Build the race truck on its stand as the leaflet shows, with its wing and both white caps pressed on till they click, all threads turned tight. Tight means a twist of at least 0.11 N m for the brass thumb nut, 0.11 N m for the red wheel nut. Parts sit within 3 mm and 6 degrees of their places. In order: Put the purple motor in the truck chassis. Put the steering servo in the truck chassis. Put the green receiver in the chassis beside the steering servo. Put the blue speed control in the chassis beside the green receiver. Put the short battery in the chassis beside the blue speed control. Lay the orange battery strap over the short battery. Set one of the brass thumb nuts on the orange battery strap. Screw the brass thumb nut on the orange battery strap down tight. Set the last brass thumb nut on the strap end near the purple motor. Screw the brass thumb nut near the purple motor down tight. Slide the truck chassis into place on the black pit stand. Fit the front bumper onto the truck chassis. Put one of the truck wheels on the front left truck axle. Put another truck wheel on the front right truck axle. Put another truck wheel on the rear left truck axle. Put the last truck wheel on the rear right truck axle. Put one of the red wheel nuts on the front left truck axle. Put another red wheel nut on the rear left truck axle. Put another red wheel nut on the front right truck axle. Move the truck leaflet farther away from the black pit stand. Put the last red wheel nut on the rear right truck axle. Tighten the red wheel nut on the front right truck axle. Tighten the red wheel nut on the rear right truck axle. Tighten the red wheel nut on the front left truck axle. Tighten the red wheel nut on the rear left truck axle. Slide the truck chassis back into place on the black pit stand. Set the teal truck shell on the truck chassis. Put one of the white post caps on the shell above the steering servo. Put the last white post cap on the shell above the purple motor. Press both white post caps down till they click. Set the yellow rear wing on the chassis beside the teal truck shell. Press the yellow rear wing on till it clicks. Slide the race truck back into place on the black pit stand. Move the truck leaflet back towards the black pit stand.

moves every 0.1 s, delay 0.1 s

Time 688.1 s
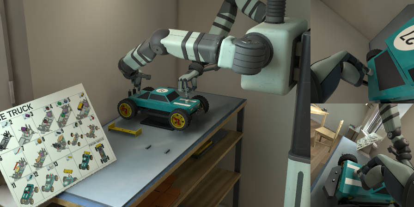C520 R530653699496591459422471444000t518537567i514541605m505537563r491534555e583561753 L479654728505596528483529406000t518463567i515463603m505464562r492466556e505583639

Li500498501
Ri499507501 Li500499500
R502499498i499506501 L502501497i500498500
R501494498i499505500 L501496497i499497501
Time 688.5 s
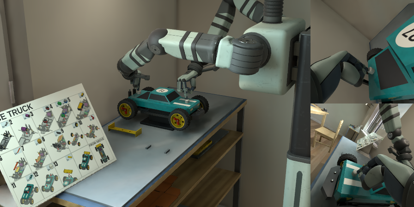C520 R530653699496591459422472444000t518537567i514544606m505537563r491534555e583560753 L479654728504596528483528406000t518463567i515462604m505464562r492466556e505582639

R501487497i499504500 L502489496499500500500i499496501
R503481497500500499500i500499500 L503481494i499496501
R505482496500499498500i501497499 L505481493498500501500i500501500
R504488496501499498500i501497499 L505487492i500501500
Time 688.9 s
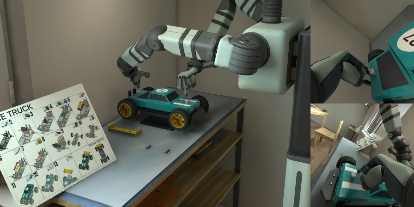C520 R531648699498591459422473444000t518537567i514543606m505537563r491534555e586555752 L479649726504596527483527405000t518463567i514458605m505464562r492466556e505575638

R502494496 L504493494498499500500i500502500
Ri500499500
Ri500499500
hold
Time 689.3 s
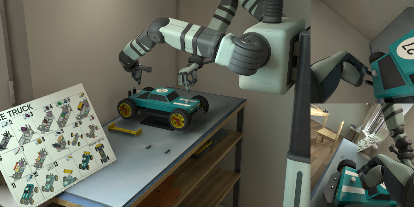C520 R531645698499592460422475443000t518537567i515541605m505537563r491534555e586553751 L481646724504597524484525404000t518463567i514460605m505464562r492466556e505572637

hold
R502500499
hold
L501500499
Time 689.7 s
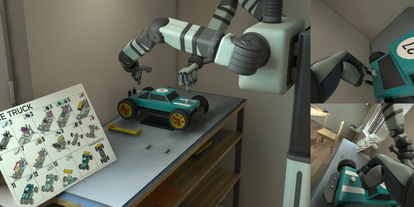C520 R532645698499592460422475443000t518537567i515540605m505537563r491534555e586553752 L481646725504597524484525404000t518463567i514459605m505464562r492466556e505572637

hold
L501501499
L501500499
hold
hold
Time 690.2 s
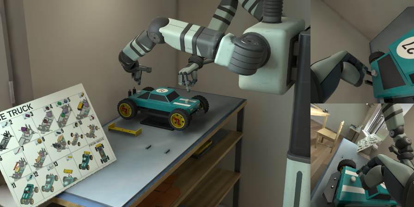C520 R532645698499592460422475443000t518537567i515540605m505537563r491534555e586553752 L481647725504597524484525404000t518463567i514459605m505464562r492466556e505572637

Lt500500507i499492502m500500504
Lt498509527i500476504m499496520
Lt496530536i503462502m499476537
Lt496545526i505462497m500456536
Lt497539510m501453520
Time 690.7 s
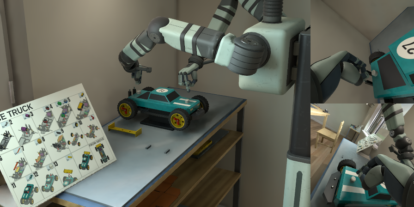C520 R532646698499592460422475443000t518537567i515540605m505537563r491534555e586553752 L481647725504597524484525404026t515479600i515429608m505452594r492466556e505572637

Lt499518501i504487497m501469505
Lt500507499i502493498m501486500
Lt500503499
L501500499499500500500t500498500i500502500m500502499
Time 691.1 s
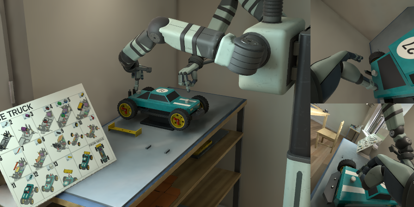C520 R532646698499592460422475443000t518537567i515540605m505537563r491534555e586553752 L481647725504597524484525404081t513508604i520412605m505411606r492466556e505572637

L501502500495497501500t500493501i500506501m500507500
L502504501491494501500t500490501i500509501m500510500
L503504502489492501500t500489500i500510500m500510500
L503504502488492501500t499489500i500510500m500511500
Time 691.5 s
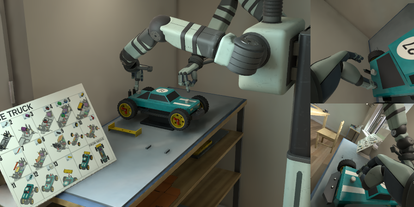C520 R531646698499592460422475443000t518537567i515540605m505537563r491534555e586553752 L481648725502599516489516402068t513500605i520420606m505420605r492466556e508570641

L503504502488492502500t499490500i500510500m500511500
L502505501489493502500t500490500i500510500m500511500
L502505500493495501500t500490500i500511500m500511500
L501506499t501494499i500502499m500503499
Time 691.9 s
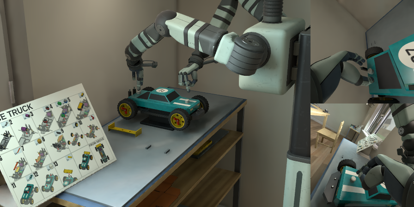C520 R532646698499592460422475443000t518537567i515540605m505537563r491534555e586553752 L481650726499600500499500400042t513488605i519433606m505433605r492466556e512568647

L501507499t502478495i499509498m500510497r500500498
L500508498t500501500i500503500m500502500r500501500
L500508498t500499500m500501500r500500501
L501508498t499508502m500498502r500500501
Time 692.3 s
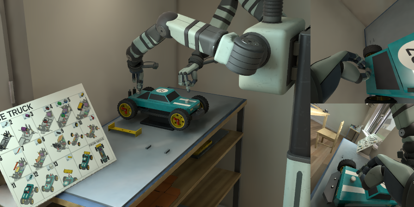C520 R532646698499592460422475443000t518537567i515540605m505537563r491534555e586553752 L481654726500600499500499400024t513477604i519440605m505440604r492467555e512571648

L501507499m500499501
L501506499
Lt500501500
hold
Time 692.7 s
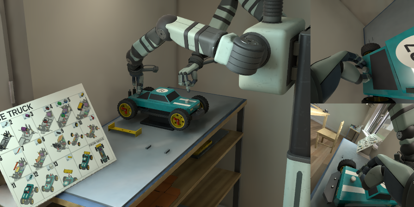C520 R532646698499592460422475443000t518537567i515540605m505537563r491534555e586553752 L481657726500600499500499400030t513482605i519439605m505439605r492466556e512573648

hold
Lt500499500m500501500
L499498499t500495500i500504500m500504500
L498497500501501499500i500505500m500505500
Lt500495500i500505500m500506500
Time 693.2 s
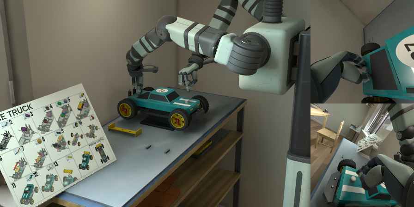C520 R532646698499592460422475443000t518537567i515540605m505537563r491534555e586553752 L481656726500600499500499400024t513479605i519443605m505442605r492466556e512573648

L500498499501500500500t500495500i500505500m500506500
Lt500496500i500505500m500506500
Lt500495500i500505500m500506500
L500498498t500495500i500506500m500506500
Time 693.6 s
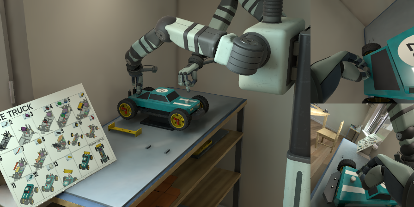C520 R532646698499592460422475443000t518537567i515540605m505537563r491534555e586553752 L481656726500600500500500400013t513474605i520448606m505449606r492466556e512573648

L500497498t500500499i500504500m500501500
L501496498t500496499i500502499m500502499r500500499
L501496498i500501499r500500498
Lr500500498
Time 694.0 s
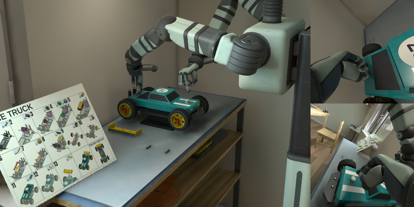C520 R532646698499592460422475443000t518537567i515540605m505537563r491534555e586553752 L481655726500600500500500400011t513474605i520449606m506450606r492466555e512572648

Lr500500498
hold
hold
Lt501493498i499504499m499504498r500499499
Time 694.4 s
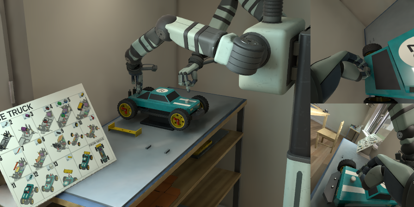C520 R532646698499592460422475443000t518537567i515540605m505537563r491534555e586553752 L481655726500600500500500400011t513473605i520449606m506450606r492466553e512572647

Lt501489496i499506498m499506497r500500498
L501497498t501488496r500500498
L501494498t501490497i499505498m500505498r500500498
L501491499r500500498
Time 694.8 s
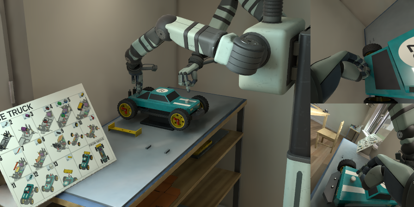C520 R532646698499592460422475443000t518537567i515540605m505537563r491534555e586553752 L481654726500600500500500400009t513472604i520450605m505451605r492466551e512572647

L501490499t500491497r500500498
hold
L501497498r500499498
hold
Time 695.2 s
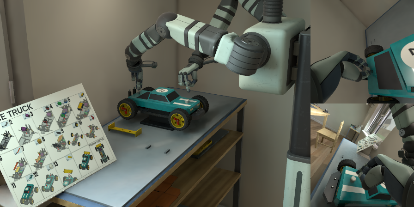C520 R532646698499592460422475443000t518537567i515540605m505537563r491534555e586553752 L481652726500600500500500400009t513472604i520450605m505451605r492466548e512570647

hold
R499503499 L501501499
R499506499 L500503498r500499499
R498509499500500499500 L500504498
R498509499 L500504498
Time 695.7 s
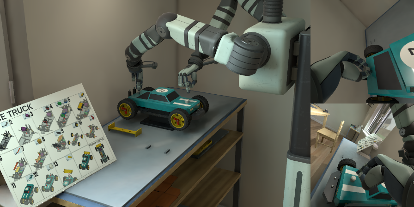C520 R531647698499592460422475443000t518537567i515540605m505537563r491534555e585554752 L481652726500600500500500400009t513472604i520450605m505451605r492465547e512571647

R498508498 L501504499
R499507499 L501504499
R500506499 L501504499
R500505499 L501504498
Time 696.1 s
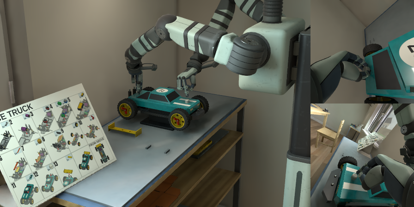C520 R530651698500592460421475443000t518537567i515540605m505537563r491534555e583558752 L480655726500600500500500400009t513472604i520450605m505451605r492464547e512572648

R500504498 L501504498
R500504498 L501503498
hold
L501500498
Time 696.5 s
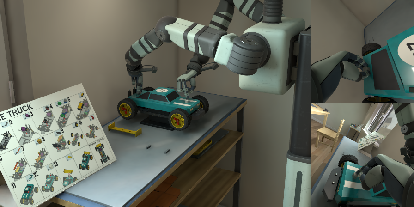C520 R530653698500591460421475444000t518537567i515540604m505537563r491534555e582559752 L481656726500600500500500400009t513472604i520450605m505451605r492464547e512573648

hold
hold
hold
Ri499501500 Lt499493498i499504499m500503498
Lt500498500i500501500m500501500
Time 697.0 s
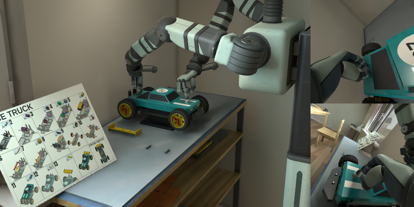C520 R530653698500592460421475443000t518537567i515540605m505537563r491534555e582559752 L481656726500600500500500400009t513472604i520450605m505451605r492464547e512573648

Lt500501500i500499500m500499500
R501500499i499502501
Lt500501500i500499500m500499500
Li500499500m500499500
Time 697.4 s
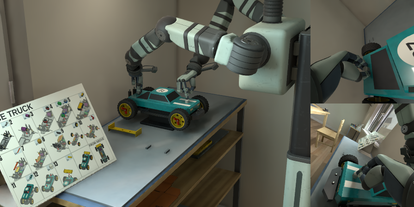C520 R530653698500592460421475443000t518537567i514540605m505537563r491534555e582559752 L481656726500600500500500400012t513474604i520448605m505450605r492464547e512573648

Lt500503500i500497500m500497500
L500500499t500506500i500494500m500491500r500501502
Ri499500500 Lt500506500i500494500m500491500r500501504
Lm500495500r500500505
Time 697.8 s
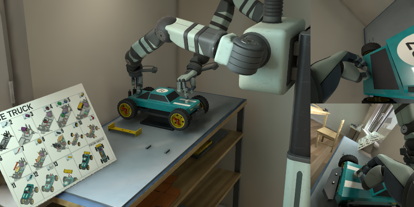C520 R530653698500592460421475443000t518537567i514541605m505537563r491534555e582559752 L481657726500600500500500400022t513478604i520444605m505444605r492465548e512574648

Lr500501505
Lr500501504
L501498499r500501503
L501495498
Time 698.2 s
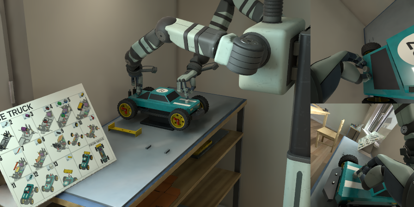C520 R530653698500592460421475443000t518537567i514540605m505537563r491534555e582559752 L481657726500600500500500400027t513480604i520441605m505441605r492466554e512574648

L501491498r500500501
L501489498
L501489499
L501493499
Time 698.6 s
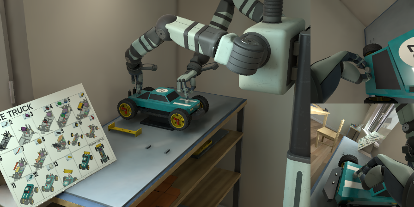C520 R530653698500592460421475443000t518537567i514540605m505537563r491534555e582559752 L481654726500600500500500400027t513481604i520441605m505441605r492466555e512571647

hold
hold
L500499498
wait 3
L500499498
hold
hold
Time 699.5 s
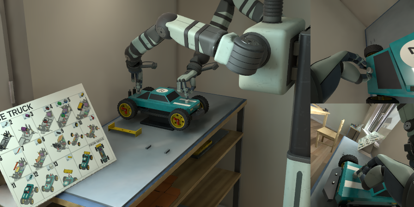C520 R530653698500592460421475443000t518537567i514540605m505537563r491534555e582559752 L480652726500600500500500400027t513481604i520441605m505441605r492466555e512570647

hold
Lt500497500i500504500m500504500
Lt500495500i500506500m500505500
Li500506500m500505500
Lt499496500i500506500m500506500
Lt499496500i500506500m500506500
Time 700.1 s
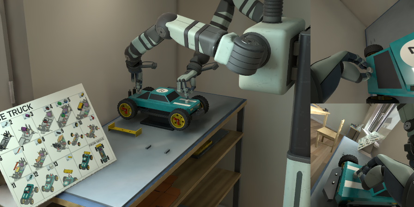C520 R530653698500592460421475443000t518537567i514540605m505537563r491534555e582559752 L480652726500600500500500400018t513477604i520446606m505445606r492466555e512570647

Lt500496500i500506500m500506500
Lt500495500i500506500m500506500
Ri500499500 Lt500495500i500506500m500506500
Lt500495500i499505499m500506499
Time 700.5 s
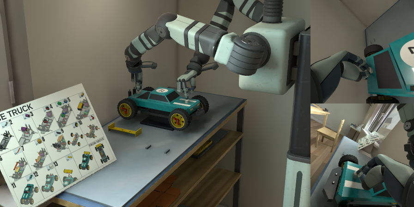C520 R530653698500592460421475443000t518537567i514540605m505537563r491534555e582559752 L480652726500600500500500400005t513471605i521454606m505454606r492466555e512570647

Lt500495500i499504499
R501501499 L501500498t500495500m500502500
R502502499 L501502498t500496498i500502499m500502499
R501503500500501500500 L501504498t502481492i497509496m499509495r500500499
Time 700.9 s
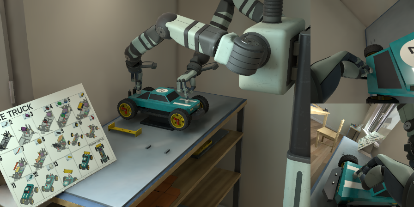C520 R530653698500592460421475443000t518537567i514540605m505537563r491534555e582559752 L480653726500600500500500400000t513466605i520458605m505458605r492466555e512571647

R501505500 L500506499t503476488i496512495m499512493r500500497
R500507501 L499508499t502486494i498507497m500507496
R499509502 L498511499t502496499i501504499m501502500r500500498
R499510502 L498513499m501501500r500500498
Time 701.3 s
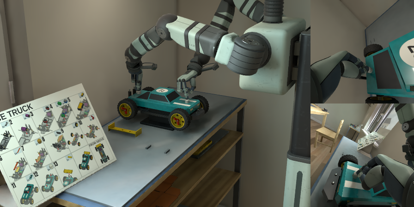C520 R530653698499591459421474444000t518537567i515540604m505537563r491534555e582560752 L480653726500600501500501400000t512463603i518460605m504461604r492466552e512573647

R499510502501500499500i500501500 Li500502499
Lt501492497
L501512498t501490497i499502499m499504498r500500501
R501510503i499501501 Lt501492498i500501500m499503499
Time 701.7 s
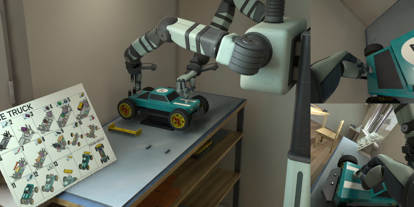C520 R529653698498591459422473444000t518537567i515539604m505537563r491534555e581560752 L480654726500600501500501400000t512466604i519462604m505460605r492466551e512574648

Ri499502501 L500514498
R500511504 L500519499r500500501
R498512504 L499523500
R497513504i499503501 L499527499t502491496m500503498
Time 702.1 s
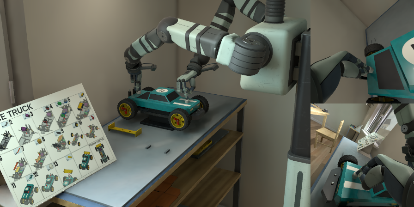C520 R530653698498591459422473444000t518537567i515539604m505537563r491534555e581561752 L480654727499600502500502400000t512466605i519463604m504461605r492466552e512576648

R497514505 L498530499t502490496
R496514506i499504501 L497532499t503489496
R496515506i499505501 L497533499t503490497m500501499
hold
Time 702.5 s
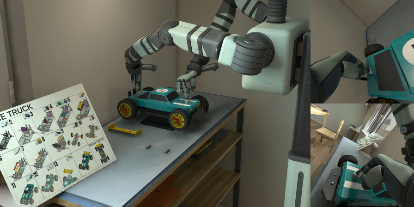C520 R530653698498591459422473444000t518537567i515538604m505537563r491534555e581562752 L480654727499600503500503400000t511468605i518465603m505462604r492466553e512578649

R494503504500500499500i499503501 L494505504500500499500
Ri499506502
Ri499504501
Ri499505501
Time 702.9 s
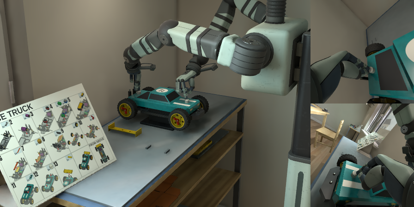C520 R527654699499591459422474444000t518537567i514541605m505537563r491534555e581561752 L477655729500600502500502400000t512465604i520461604m505461604r492466553e512578649

R505497496500500501500i500501500 Lt501493498i499500500m500499500
Ri500501500 Lt501492498i499501500
Ri500499500 Lt500496499m500501500r500499499
hold
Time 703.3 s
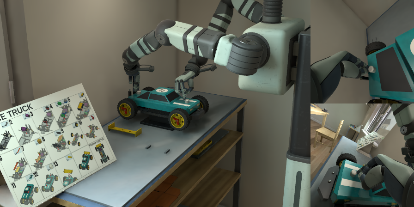C520 R528654699498591459422473444000t518537567i515540604m505537563r491534555e582561753 L478655729499600503500503400000t514463604i520459605m505459605r492466552e512577649

Ri500501500 Lt500491496i498506497m500506497r500500499
Lt501488495i498507497m500507496
Lt501487494i498507497
Lt501487494i497508497m499507496
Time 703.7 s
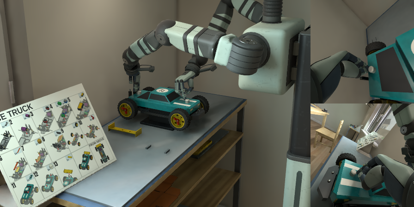C520 R528654699498591459422473444000t518537567i515540604m505537563r491534555e582561753 L478656729500600503500503400000t513463604i520460605m506460605r492465551e512577649

Lt501486494
R501499498
R501495498 L501495498t500492496i499504498m499502498r500500501
R501491498 L502489498t500506500i501492501m500491501r500500503
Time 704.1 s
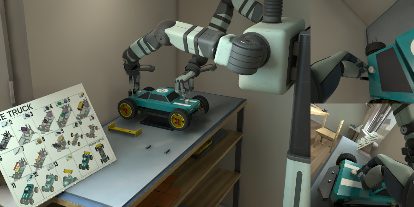C520 R528654699498591459422473444000t518537567i515541604m505537563r491534555e582560752 L478655729500600502500502400000t513463604i520459605m506461604r492466551e512576649

R504489497i500498500 L504486496499500500500t500518501i501482501m499480502r500501504
R508490495501500500500 L506487493t500518501i501481501m499482501
R509493494i500499500 L509493490499500501500i500485499m499487500
R508496495i500501500 L510497489499500501500i500494499
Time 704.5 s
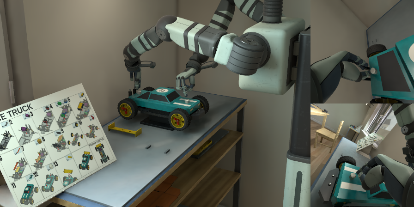C520 R530650698498591459422473444000t518537567i515539604m505537563r491534555e584557752 L480651727500600501500501400023t513479604i521443606m505443605r492467555e512570647

L507499492t499501500i499499499m500498500
R502500498 L503500496499500500500
hold
Ri500501500
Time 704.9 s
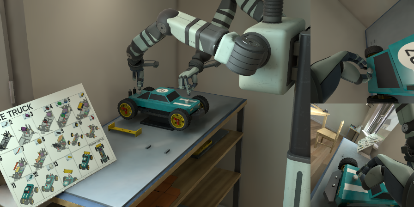C520 R532649697498591459422474444000t518537567i515539604m505537563r491534555e584556752 L482651725499600500500500400029t513481604i520440605m505440605r492467555e513567647

Lt500499500i500501500m500501500
Ri500501500 L500503500t500495500i500502500m500502500
Ri500501500 L499508502t500499500i500501500m500501500
L499511502
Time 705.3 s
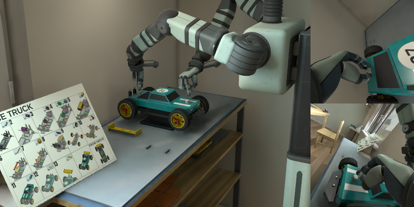C520 R532649697498591459422474444000t518537567i515538604m505537563r491534555e584556752 L482651725499600500500500400026t513480605i520441605m505441605r492467555e513568647

Ri499502501 L499511500
L500508499
L501505498
L501502498
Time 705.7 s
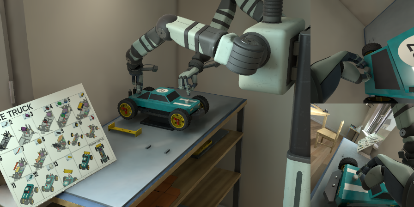C520 R532649697498591459422474444000t518537567i515539604m505537563r491534555e584556752 L481656726499600500500500400026t512480605i520442605m505441605r492467555e512572648

hold
hold
Lt500499500i500501500m500501500
Lt500495500i500505500m500505500
hold
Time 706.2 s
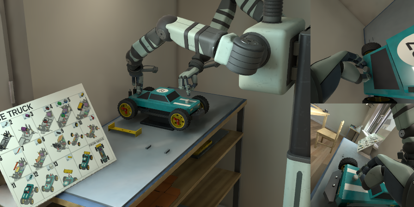C520 R532649697498591459422474444000t518537567i515539604m505537563r491534555e584556752 L481656726499600500500500400023t512479605i520443605m505443605r492467555e512573648

Lt500495500i500505500m500505500
Lt500496500i500505500m500505500
L501499499t500496500i500505500m500505500
Lt500495500i500501500m500505500
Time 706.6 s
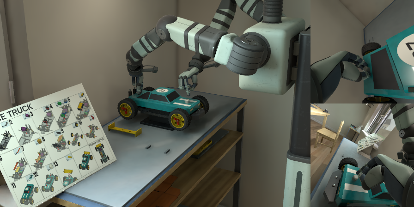C520 R532649697498591459422474444000t518537567i515539604m505537563r491534555e584556752 L481656726499600500500500400012t512474605i520448606m505449605r492467555e512573648

Lt500500499m500505500
Lt500496499i500503499m500501499
Li500504499r500499499
Lr500500498
L501498498t501496499r500500498
L501497498
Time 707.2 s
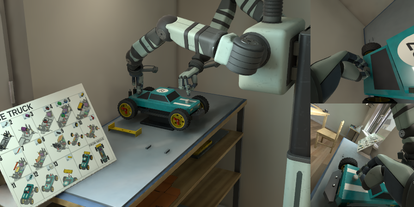C520 R532649697498591459422474444000t518537567i515539604m505537563r491534555e584556752 L481656726499600500500500400011t512473605i521449606m505450605r492466554e512573648

L501496498
L501495499
hold
hold
